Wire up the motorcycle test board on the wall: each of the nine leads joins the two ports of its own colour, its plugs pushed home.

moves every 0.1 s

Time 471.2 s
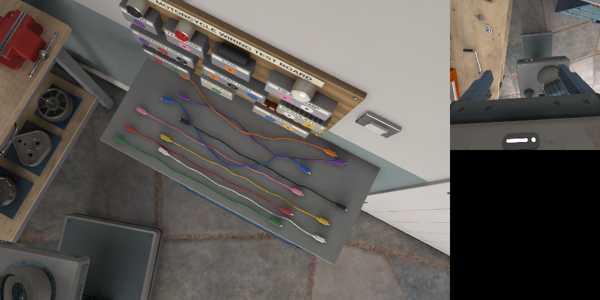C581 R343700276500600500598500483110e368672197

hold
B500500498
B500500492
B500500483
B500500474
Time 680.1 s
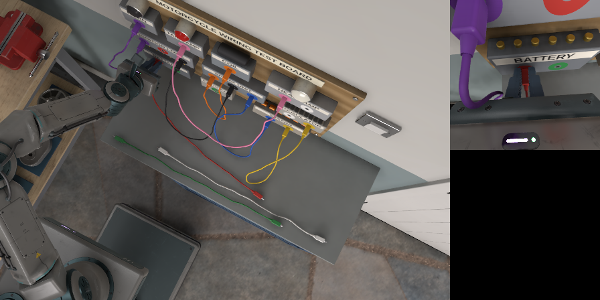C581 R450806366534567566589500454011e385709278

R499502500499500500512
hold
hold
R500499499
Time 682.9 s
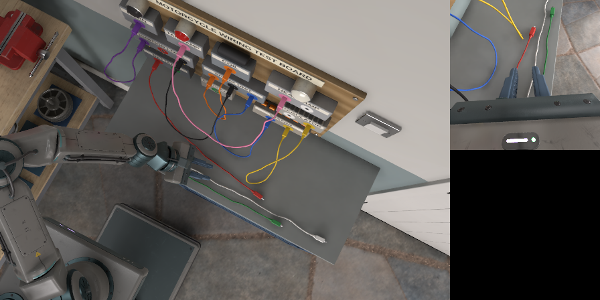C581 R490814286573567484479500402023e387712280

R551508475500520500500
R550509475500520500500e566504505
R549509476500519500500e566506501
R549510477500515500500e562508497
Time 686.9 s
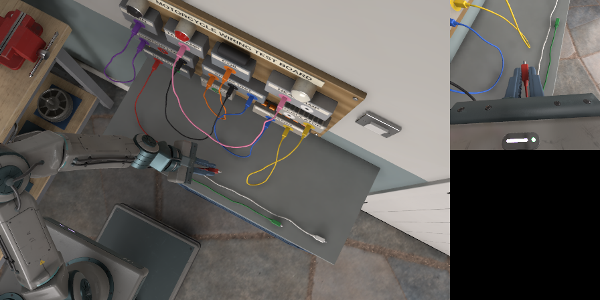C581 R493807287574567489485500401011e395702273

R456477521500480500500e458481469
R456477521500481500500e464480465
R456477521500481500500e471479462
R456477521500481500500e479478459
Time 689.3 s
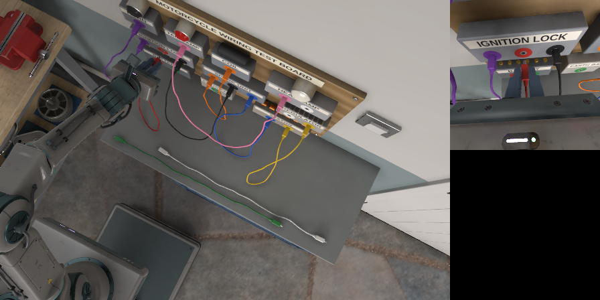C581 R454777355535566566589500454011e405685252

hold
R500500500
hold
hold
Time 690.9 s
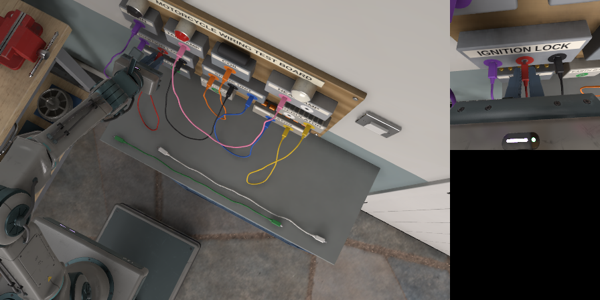C581 R456776358534566566589500454011e404686255

R506500508
R507500510501500499500
R508500512502501499500
R510500514
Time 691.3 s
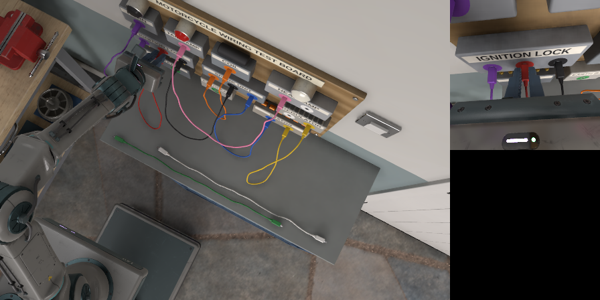C581 R457776360534566567589500454012e406687256

R511500515503500498500
hold
R510500514503501498500
hold
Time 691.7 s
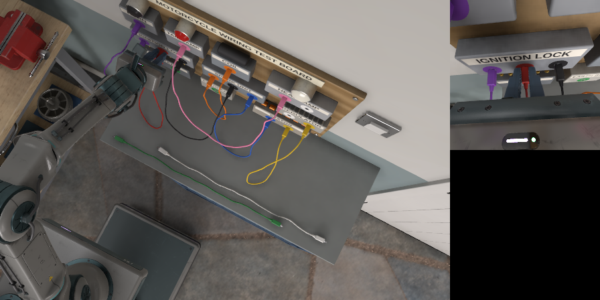C581 R458776361534566567589500454012e407688257

hold
R504500506500500499500
R500500500499500500500
R499500499
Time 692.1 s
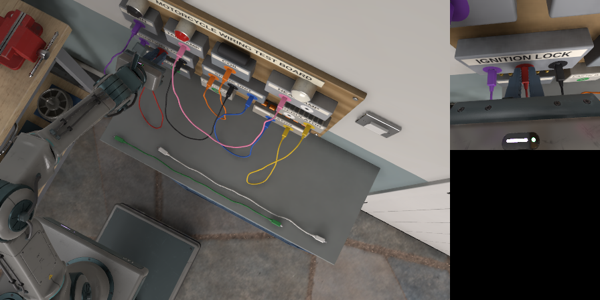C581 R458776361534566566589500454011e405687257

hold
R500500500
hold
R499500500
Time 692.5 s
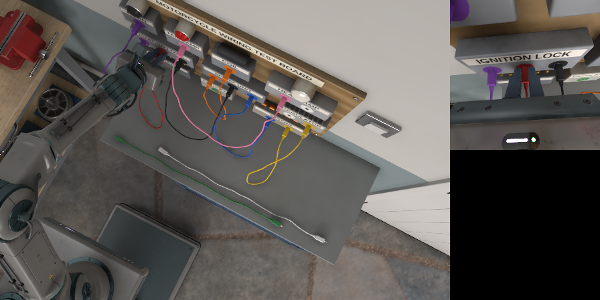C581 R458776361534566566589500454011e405687257

hold
hold
R499500499500500501512
hold
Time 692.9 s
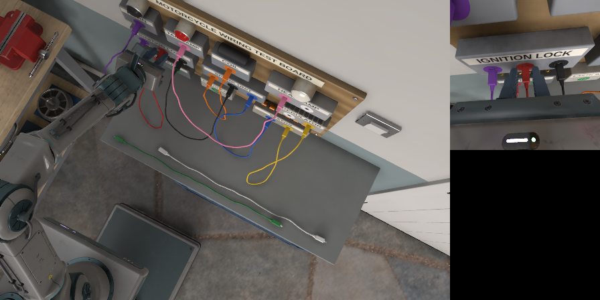C581 R457776361534566566589500454023e405687257

hold
hold
R500500499
R498497494
R494493487500499500500
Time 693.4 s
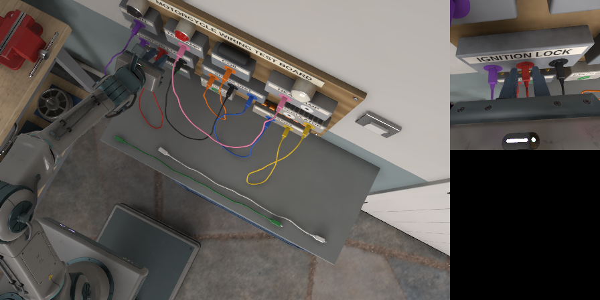C581 R457776360534567566589501454023e405687256

R486491474500496500500
R481493464499493500500
R484496467499492500500
R489500477500491500500
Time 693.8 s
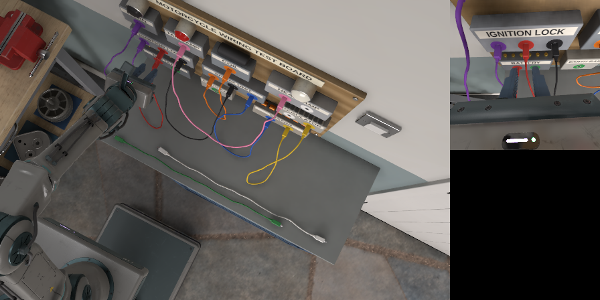C581 R451773349530567568592500460023e410680242

R491502484500491501500
R491500485500491501500
R489499484500490500500
R489499485500490500500
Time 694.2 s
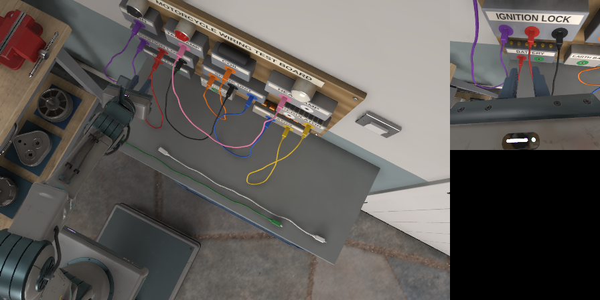C581 R447773341519566572597500474023e420677233

R490500485500491501500
R490500485500491501500
R490500484500490500500
R490500483500490500500
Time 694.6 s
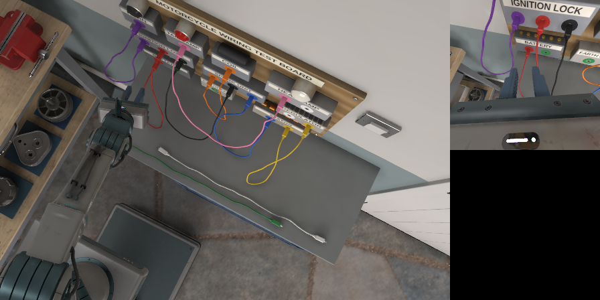C581 R443773334510567574599500487023e429677224

R490500482500490501500
R489500481500489501500
R488503476500486501500
R487507470500483500500
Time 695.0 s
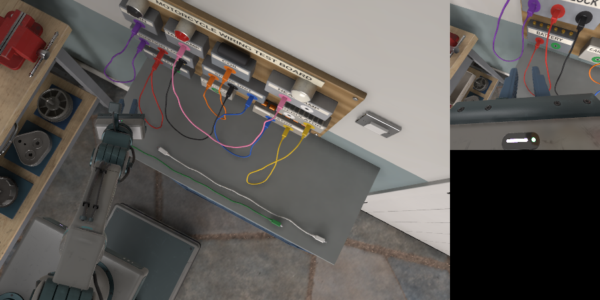C581 R438774325497567574600500504023e440679213

R490513468500481500500
R495521470500480500500
R502528477500480501500
R508533483500480501500
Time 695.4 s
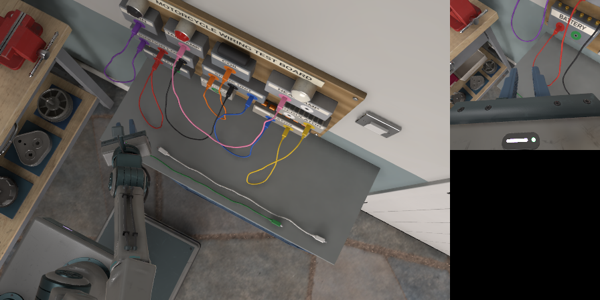C581 R437781313477567571595500531023e463691201

R512536489499480501500
R514536492499481500500e552558494
R515536493500481500500e544560495
R514536493500480500500e538562496
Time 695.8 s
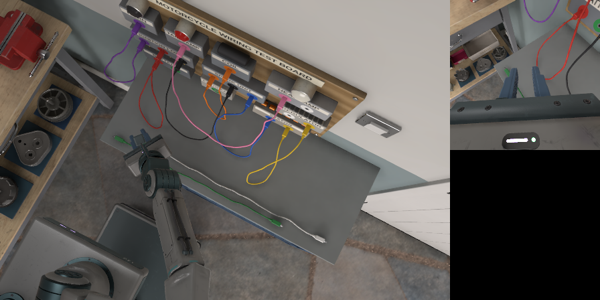C581 R442794309460567563585500553023e486716198

R514536494500480500500e532562499
R515536494499481500500e525557502
R515537493499482500500
R515538493500484500500
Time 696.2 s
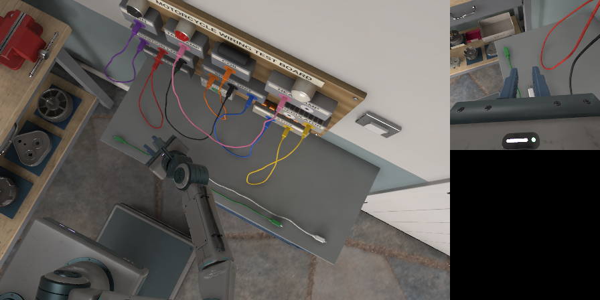C581 R448810307444567549566500575023e498741198

R512532495500489500500
R508524496500495500500
R504513498500498499500
hold
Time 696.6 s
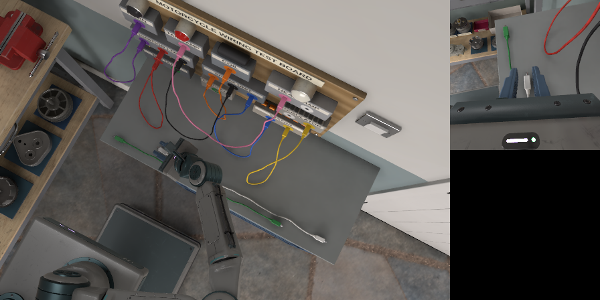C581 R453822304438567541555500583023e500752199

hold
hold
R501504499
R503510498
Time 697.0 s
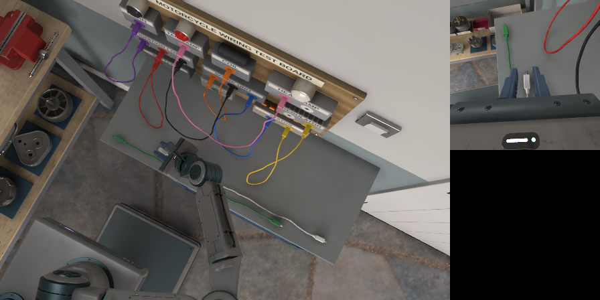C581 R453823304438567541555500584023e500752199

R504515498500501500500
R504516499
R502515499
R500511500
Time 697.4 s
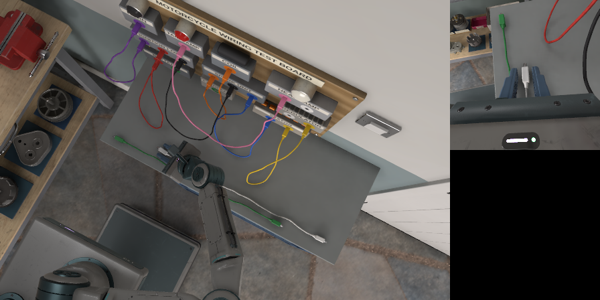C581 R455829304438567541556500583023e501756199

R500506500
hold
hold
R500500500500500500477
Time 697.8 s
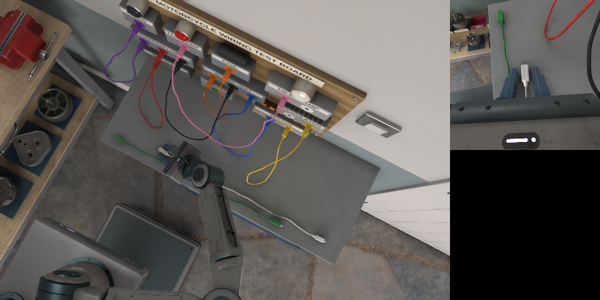C581 R455831304438567541556500583023e501757200

hold
hold
hold
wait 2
R501492500
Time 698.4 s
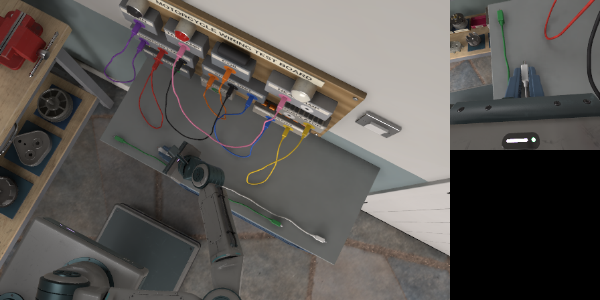C581 R455831304438567541556500583011e501757200

R503483498
R511470494500503500500
R520460490500508500500e493478472
R528456485500512500500e489473463
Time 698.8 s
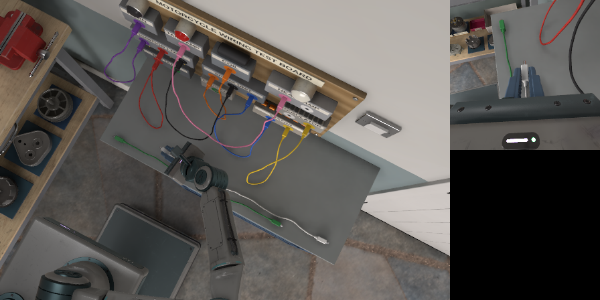C581 R458822302440567543558500581011e499750193

R533458482500516501500
R536459481500518501500
R537459481500518501500
R537459481500518500500
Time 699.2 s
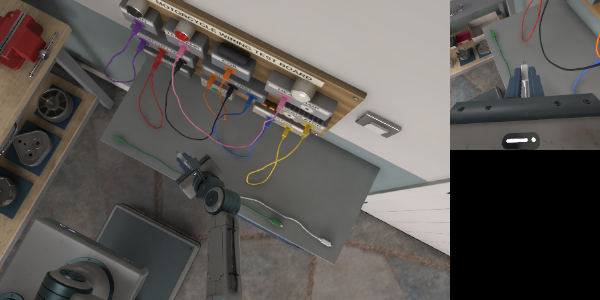C581 R474802294453567557578500563011e492737177

R537459481500518500500
R537459481501518500500
R537459481501518500500
R538459480500518500500
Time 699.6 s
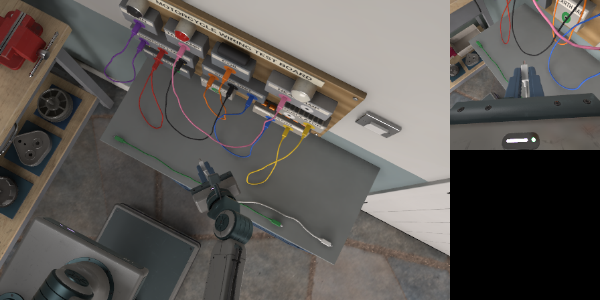C581 R489784286470567568591500541011e481726164

R537459480500518500500
R537459480500518500500
R538458480500519500500
R538458481500519500500e476478493
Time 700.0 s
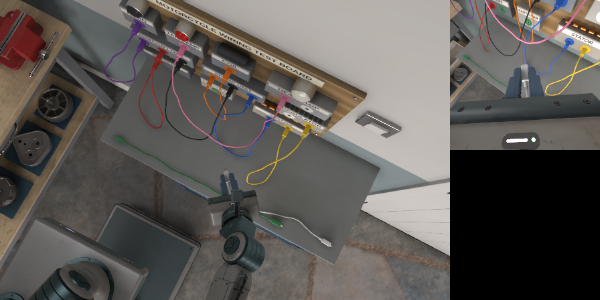C581 R505767277489567574599500515011e470714158

R539459484501518500500e479479498
R542462493501518500500e486477510
R544467507500519500500e493475524
R541477526500519499500
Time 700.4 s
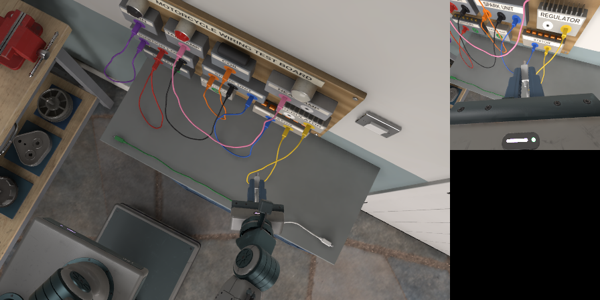C581 R520752273506566575600501492011e464705162

R537487540500518499500
R533495548500518499500
R530499550500518499500
R527500549500515499500
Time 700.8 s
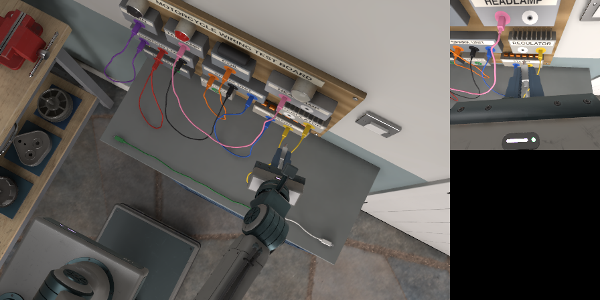C581 R536747293527566570593501463011e466696184

R524500546500511499500
R519501535500506499500
R512501523
R505501510500501500500
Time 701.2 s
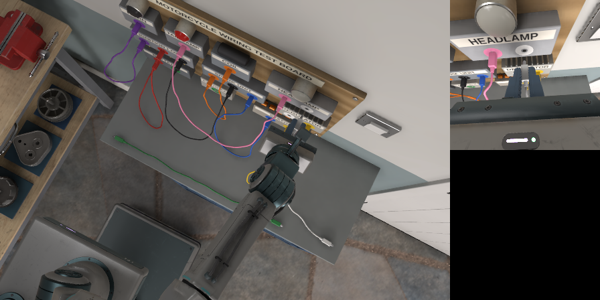C581 R544747308534566567589500454011e469696201

hold
hold
hold
hold
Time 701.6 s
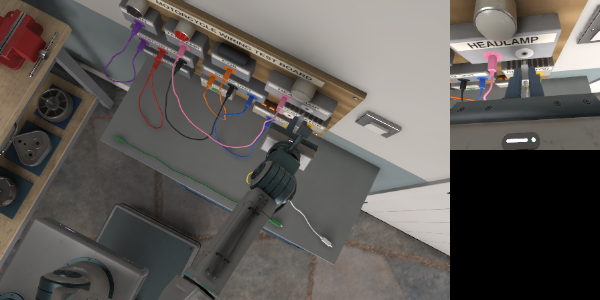C581 R544747309535566567589500454011e469696202

R500500501
hold
hold
R502498503499500500500
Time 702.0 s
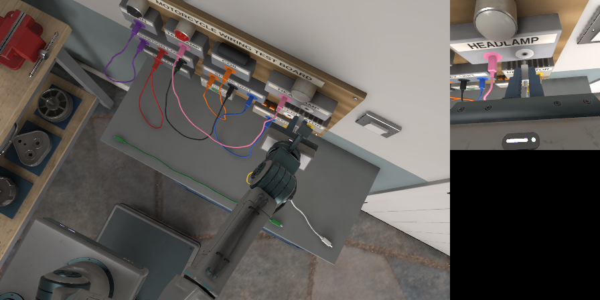C581 R545747309535566567589500454011e469696202

R504495506
R505496509
R505499509
R504500509
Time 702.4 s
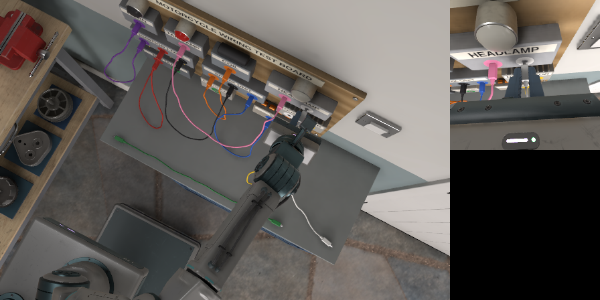C581 R546746311535567566589500454011e470697206

R504501511501499499500
R504501514
R505501516
R505502519502499499500
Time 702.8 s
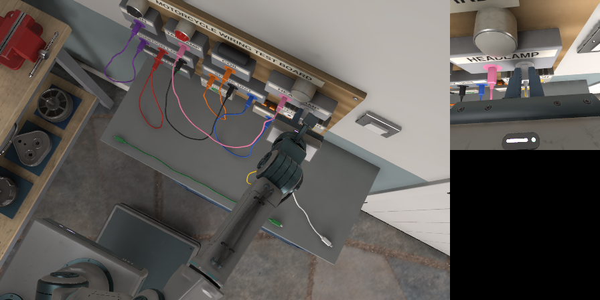C581 R547746313534567566589500454012e472698208

R505502521
R505502521
R504502520
R502503516503499499500
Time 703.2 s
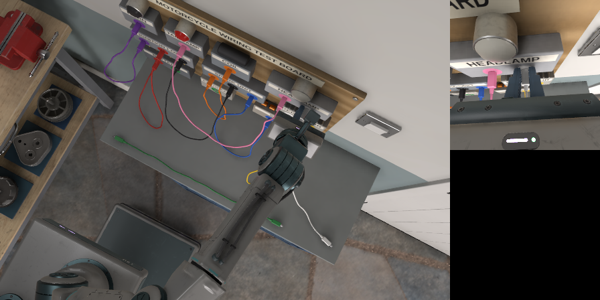C581 R548746315535566566589500454012e472699210

hold
hold
R501502508501499500500
R500501501500500500500
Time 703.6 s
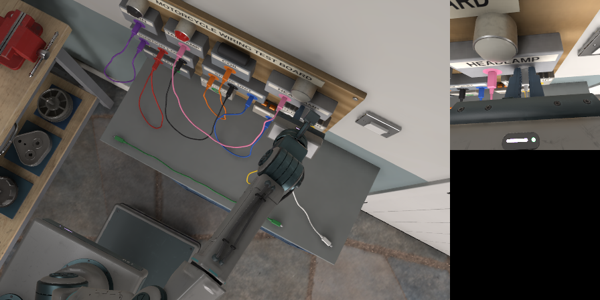C581 R548746315535566566589500454011e472699209

R499501499
R499501500
R499501500
R499501500
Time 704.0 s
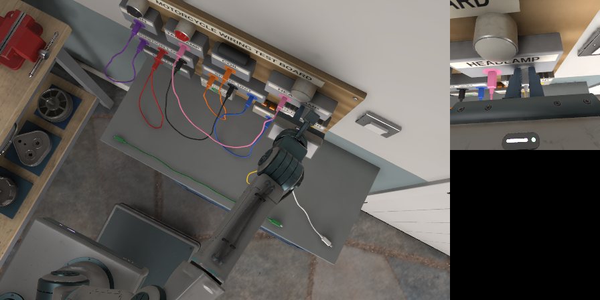C581 R548746315535566566589499454011e472698209

R499501500500500501500
hold
R500500499
hold
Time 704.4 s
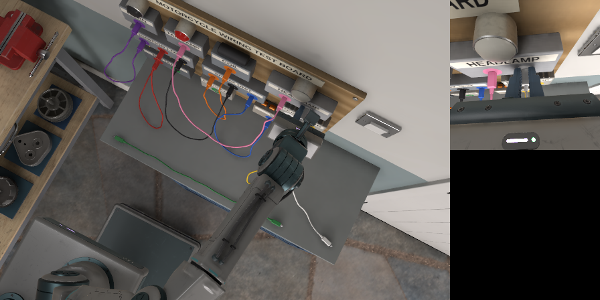C581 R548746315535566567589500454011e472698208

R499501499499500500512
hold
hold
R500499500
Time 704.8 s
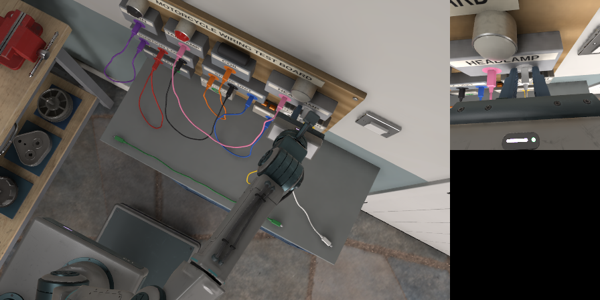C581 R548746314535567566589500454023e472698208

R500499499
R497496494
R492493487
R485491475500502500500e484486477
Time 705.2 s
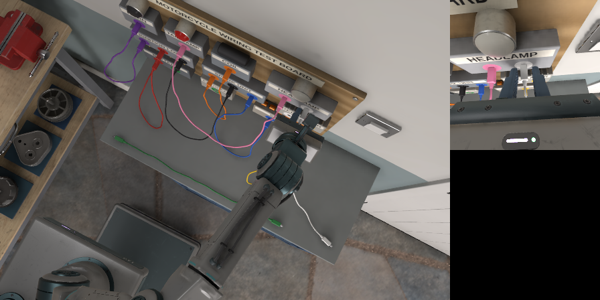C581 R547745312535567566589500454023e470697206

R480491463500505500500e472479471
R478494456500511500500
R478497454500516501500
R480502456500519500500
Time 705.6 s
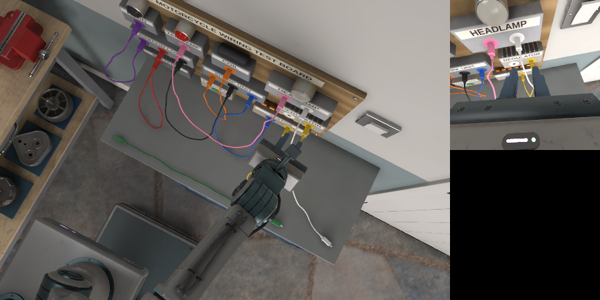C581 R538742295544567560581500441023e453685197

R485507456500519500500
R494514457500519500500
R503521460500519501503
R511526468500518501500
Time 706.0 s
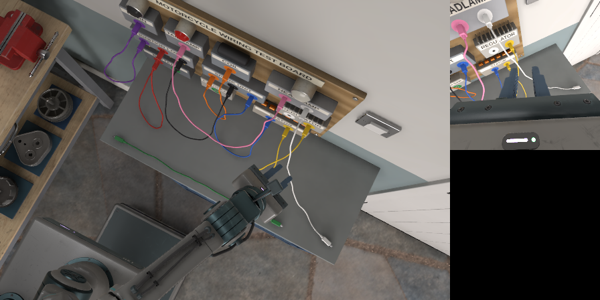C581 R535748277559567546562500421026e435677201

R516528475500517500500e500499522
R517528481499516500500e506502524
R517527483499515500500e508503527
R518526484500515500500e509505530
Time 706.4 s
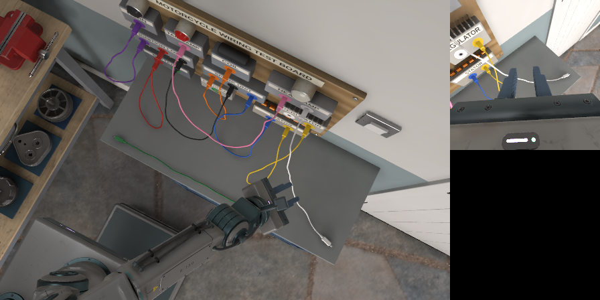C581 R541758269567567533544500410026e437677211

R519528483500516501500e512507532
R521530482500517501500e514510534
R522531480499518500500e517513534
R523532479499519499500e522516530
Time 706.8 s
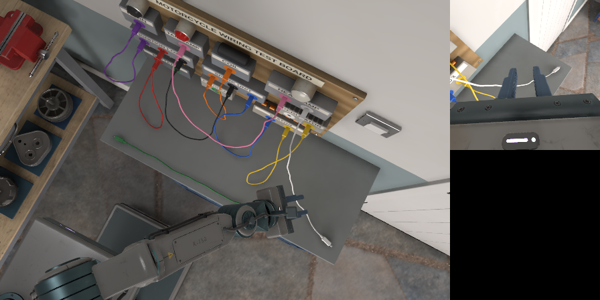C581 R550771262572567517523501403026e442682224

R524534478500520499500e527519525
R525535478500520500500e530522522
R525535479500520500500e530525522
R524534479500520500500e529528523
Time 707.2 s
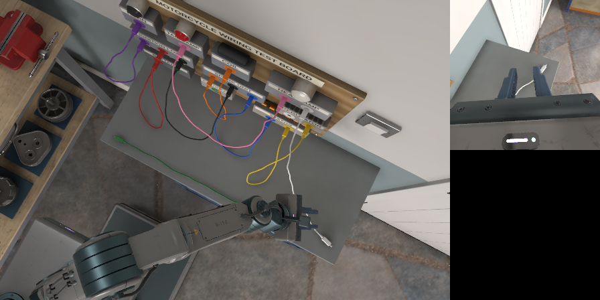C581 R561787252574567494491500400026e454690234

R523535479500520500500e530530520
R523535479500520500500e531532516
R523536479500520499500e532535512
R522536481499519499500
